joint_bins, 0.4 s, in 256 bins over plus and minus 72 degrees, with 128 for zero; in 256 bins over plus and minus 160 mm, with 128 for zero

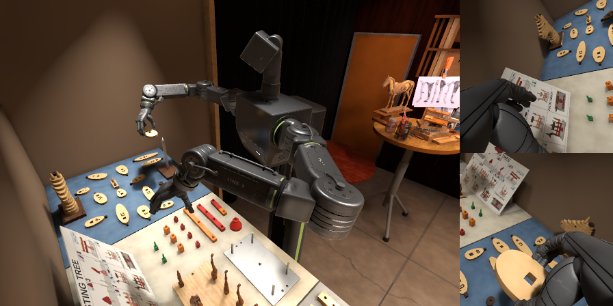R joints 69 85 -65 85 122 -72 -32, 465 -433 287, -17 26 -95, 83 56 0, 52, tips 13 7 104, 20 74 105, 6 70 105, -9 36 48, -19 35 43. L joints 97 67 -87 121 84 -62 22, 482 196 320, 0 0 -100, -82 57 0, 81, tips 13 10 103, 18 -89 104, 3 -90 105, -11 -90 102, -24 -88 86. Torso joints 831. Base. Camera 537 714 789, -35 -79 -51, -91 42 -2

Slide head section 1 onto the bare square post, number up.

128 128 128 128 128 128 128 118 128 128 128 128 128 128 128 128 128 128 128 128 128 128 128 128 128 128 128 128 128 128 255 128 128 128 128 128 128 128 128 128 128 128 128 128 128 128 128 129 128 119
